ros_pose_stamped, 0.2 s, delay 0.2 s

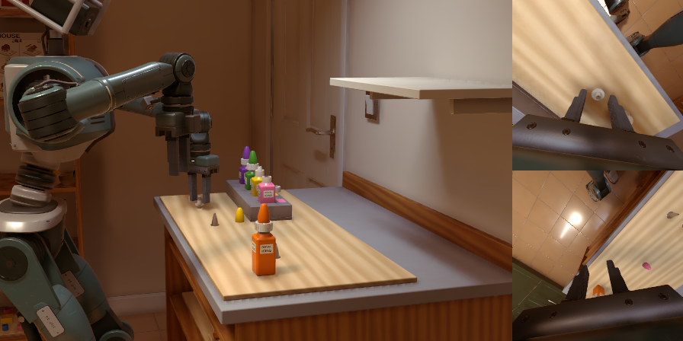R 333 -346 1063, 1 0 -100, 45 89 0, 33. L 382 90 901, 1 0 -100, -69 73 -1, 40. Base. Camera 358 -1782 1320, 9 98 -18, 100 -10 0
right_pose: {position: {x: 0.3334, y: -0.3463, z: 1.0630}, orientation: {x: 0.234, y: 0.972, z: 0.002, w: 0.002}}
right_gripper: {position: 0.0333}
left_pose: {position: {x: 0.3815, y: 0.0901, z: 0.9014}, orientation: {x: -0.369, y: 0.929, z: -0.003, w: 0.004}}
left_gripper: {position: 0.0396}
base: {forward: 0.0000, left: 0.0000, turn_left: 0.000}

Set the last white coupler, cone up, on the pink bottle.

left_pose: {position: {x: 0.3810, y: 0.0894, z: 0.8917}, orientation: {x: -0.369, y: 0.929, z: -0.003, w: 0.005}}
left_gripper: {position: 0.0196}
base: {forward: 0.0001, left: 0.0000, turn_left: 0.000}
